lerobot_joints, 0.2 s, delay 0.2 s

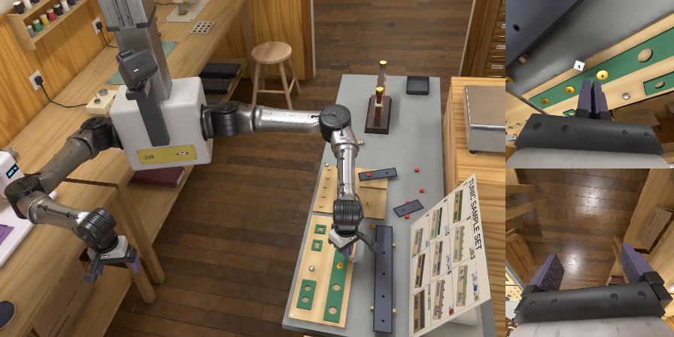R joints 98 21 -87 83 97 -97 62, 576 -71 237, 0 0 -100, 0 -100 0, 94. L joints 104 78 -118 88 94 -76 43, 459 580 73, 0 0 -100, 56 -83 0, 3. Torso joints 236. Base. Camera 1348 426 1243, -74 -8 -66, 1 99 -12
{"right_j1.pos": 98.3, "right_j2.pos": 21.3, "right_j3.pos": -87.3, "right_j4.pos": 82.6, "right_j5.pos": 97.0, "right_j6.pos": -96.7, "right_j7.pos": 61.9, "right_grip.pos": 100, "left_j1.pos": 103.9, "left_j2.pos": 78.5, "left_j3.pos": -118.1, "left_j4.pos": 88.0, "left_j5.pos": 93.6, "left_j6.pos": -75.9, "left_j7.pos": 42.8, "left_grip.pos": 3, "t1.pos": 236.3, "forward.pos": 0.0, "left.pos": 0.0, "turn_left.pos": 0.0}

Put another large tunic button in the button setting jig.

{"right_j1.pos": 98.3, "right_j2.pos": 21.4, "right_j3.pos": -87.2, "right_j4.pos": 82.8, "right_j5.pos": 97.0, "right_j6.pos": -96.7, "right_j7.pos": 62.0, "right_grip.pos": 100, "left_j1.pos": 100.7, "left_j2.pos": 63.1, "left_j3.pos": -119.5, "left_j4.pos": 72.5, "left_j5.pos": 101.2, "left_j6.pos": -72.6, "left_j7.pos": 40.7, "left_grip.pos": 0, "t1.pos": 236.4, "forward.pos": 0.0, "left.pos": 0.0, "turn_left.pos": 0.0}
